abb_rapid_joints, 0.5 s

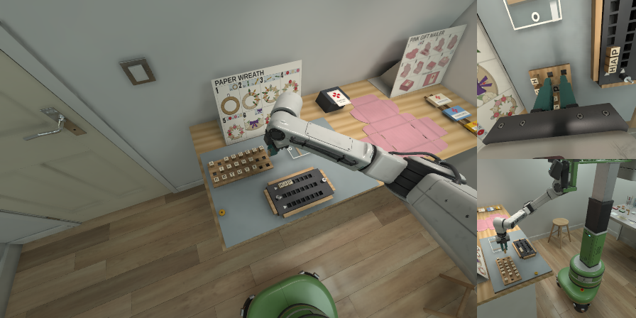R joints 65 53 -100 110 51 -95 -44, 783 -78 118, 1 -1 -100, -100 0 -1, 17. Torso joints 587. Base. Head -20 61. Camera 504 173 671, 46 -17 -87, -34 -94 0
MoveAbsJ [65.4,52.7,-99.8,109.9,51.2,-94.5,-43.9], vmax, fine, tool0;
g_MoveTo 17.1;
Set_torso [587.5];
Set_base [0.0,0.0,0.0];
Set_head [-20.1,60.9];

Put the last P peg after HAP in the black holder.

MoveAbsJ [88.9,53.6,-114.2,128.2,47.2,-96.4,-45.1], vmax, fine, tool0;
g_MoveTo 10.1;
Set_torso [586.6];
Set_base [0.0,0.1,0.0];
Set_head [-19.9,60.9];
